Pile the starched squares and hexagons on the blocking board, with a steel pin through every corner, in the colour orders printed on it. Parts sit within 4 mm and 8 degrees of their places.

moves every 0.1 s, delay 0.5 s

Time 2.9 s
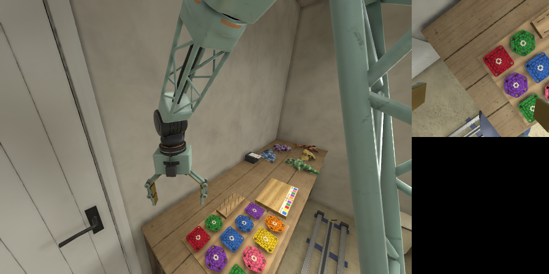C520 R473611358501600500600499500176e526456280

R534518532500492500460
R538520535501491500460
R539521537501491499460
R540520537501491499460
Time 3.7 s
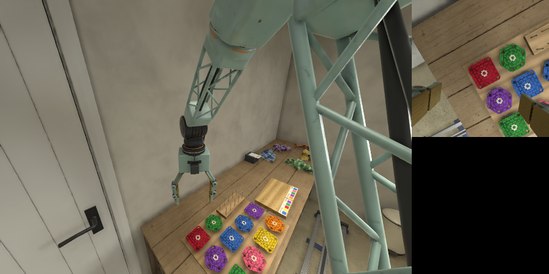C520 R490621375499600499599501515136e528459292

R539522537502491499460
R538522537502491499460
R539521537502491498460
R539522537503491498460
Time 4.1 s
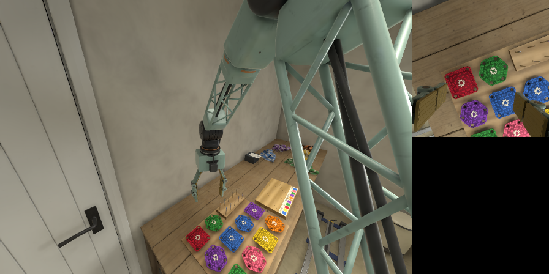C520 R506630390499600498596502529112e532465307

R539522537502491498460
R539522537502490499460
R538523537502490499468
R539523536502491499500
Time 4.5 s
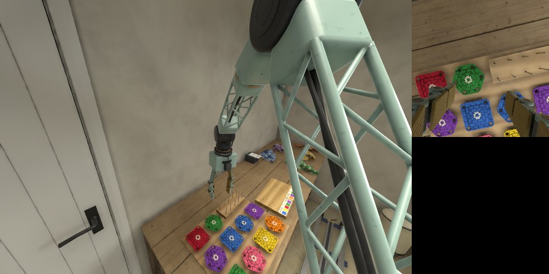C520 R523639406498600498591502541084e538472322

R538523537502491498500
R538523537503491498500
R536522535503491499500
R531519529502493499500
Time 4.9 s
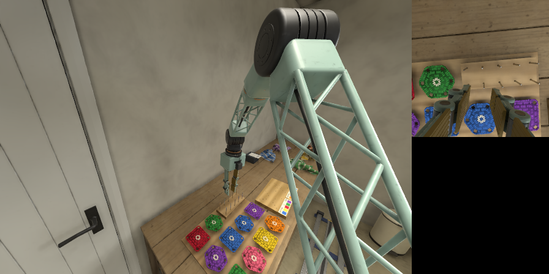C520 R539648421499600498584502554031e545481336

R523515522502495499500
R512508512502497498500
hold
hold
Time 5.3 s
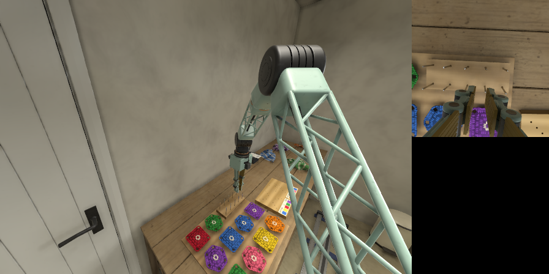C520 R555658437499600498576502565020e554492350

R499499500502500499500
hold
R500500500
hold
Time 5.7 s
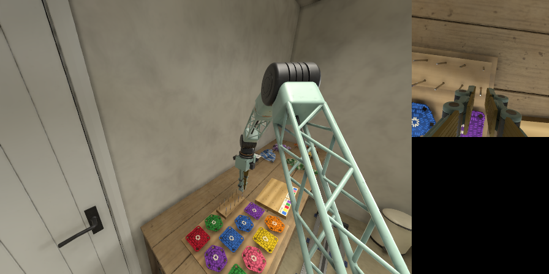C520 R564664444499600498572502570020e560500358

hold
hold
R501500501
hold
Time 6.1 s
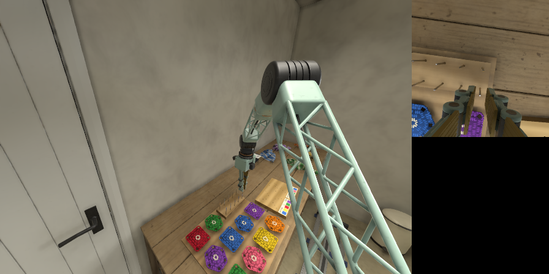C520 R563663444500600500572500570020e559499357

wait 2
R499506500
R498513499
R498520499
R499522500
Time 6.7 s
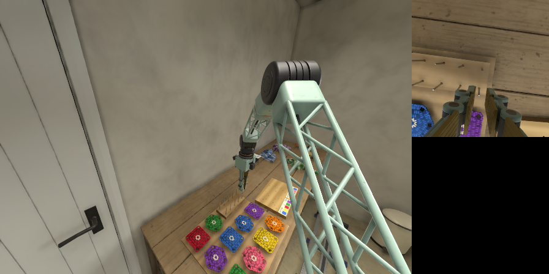C520 R564663444500600500572500570020e559499357

R500518501
R500513500
R500505499
hold
hold
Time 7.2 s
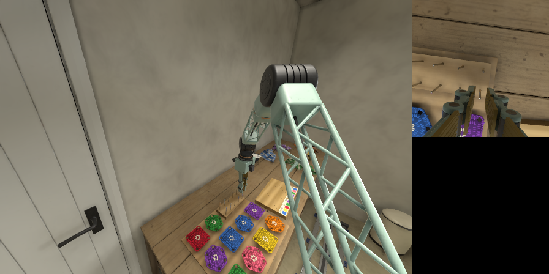C520 R563668444500600500572500570020e559501360

hold
hold
R500500500500500500480
hold
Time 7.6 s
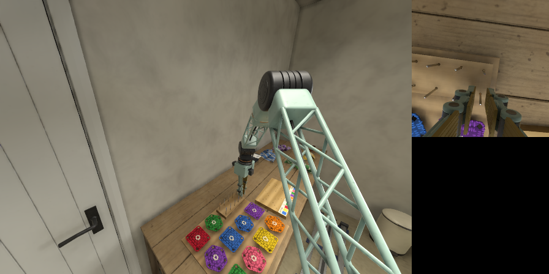C520 R563674444500600500572500570020e559505362

hold
hold
hold
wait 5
R500493500
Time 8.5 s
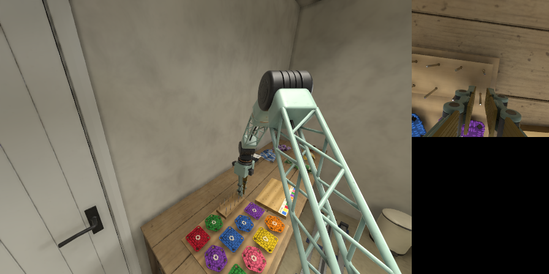C520 R563674444500600500572500570015e559504362

R500481500
R504468500
R510460500
R523462500
R537472498
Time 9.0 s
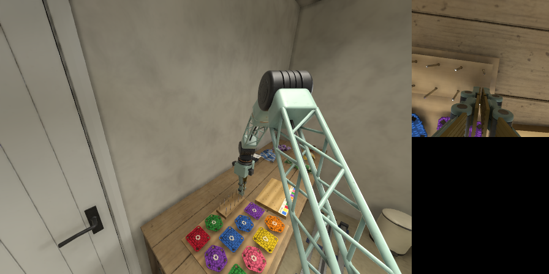C520 R563674444500600500572500570002e559504362

R547485498
R552493499
R552502499
R550512498
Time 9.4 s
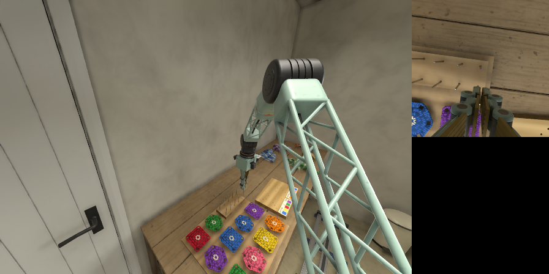C520 R566660444500600501572499570002e560498356

R540521499
R524528500
R510527500
R503521499
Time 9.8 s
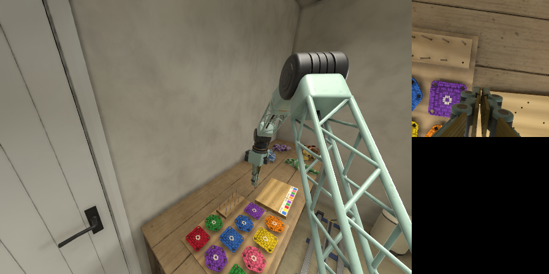C520 R586653444499600500572501570002e570495352

R500510499
R499504500
hold
hold
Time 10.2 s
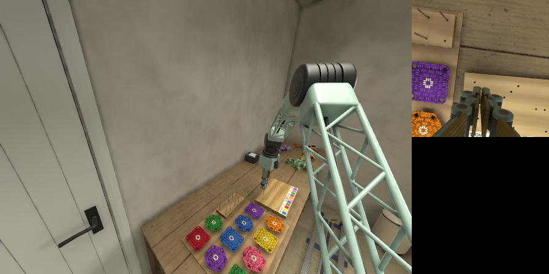C520 R600663443499600500572501570002e581501356

R499505500
R499509500
R499512500
R500512499
